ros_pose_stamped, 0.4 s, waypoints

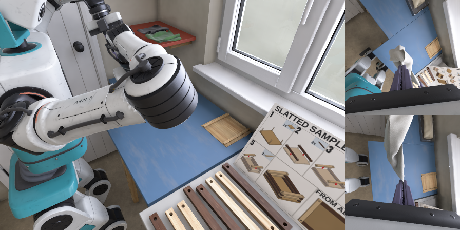R 385 -90 1044, 32 19 -93, 94 -21 28, 2. L 368 128 1115, 17 -30 -94, 87 -40 29, 2. Base. Camera 147 -648 1452, 40 66 -63, 85 -52 -1
right_pose: {position: {x: 0.3848, y: -0.0904, z: 1.0443}, orientation: {x: 0.756, y: 0.626, z: 0.187, w: 0.030}}
right_gripper: {position: 0.0019}
left_pose: {position: {x: 0.3684, y: 0.1277, z: 1.1150}, orientation: {x: 0.837, y: 0.518, z: -0.005, w: 0.175}}
left_gripper: {position: 0.0023}
base: {forward: 0.0000, left: 0.0000, turn_left: 0.000}

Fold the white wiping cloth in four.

right_pose: {position: {x: 0.3684, y: -0.1018, z: 1.0678}, orientation: {x: 0.734, y: 0.669, z: 0.088, w: 0.083}}
right_gripper: {position: 0.0000}
left_pose: {position: {x: 0.3599, y: 0.1280, z: 1.1064}, orientation: {x: 0.779, y: 0.597, z: -0.039, w: 0.191}}
left_gripper: {position: 0.0002}
base: {forward: 0.0001, left: 0.0000, turn_left: 0.000}
